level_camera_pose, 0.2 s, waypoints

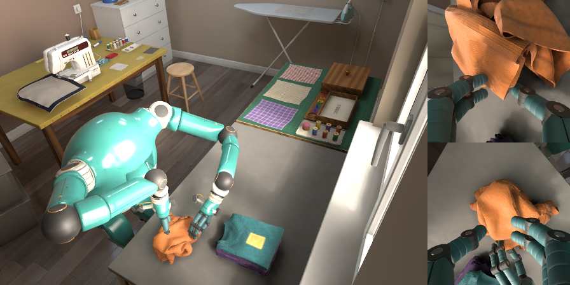R -219 931 692, 0 100 0, -25 0 97, 33, tips 0 -25 145, 12 25 147, -12 24 147. L -119 1033 725, -49 70 -51, 36 70 61, 30, tips 0 24 146, 12 -23 147, -12 -23 146. Base. Camera 1066, -3 62 78, 100 5 0
R445733423500600500475500597033t500500500i500500500m500500500 L470758431451570449536570561030t500500500i500500500m500500500 B500500500

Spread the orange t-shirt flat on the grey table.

Ri500501500m500501500 L470758431450570449536570561030i500499500m500499500
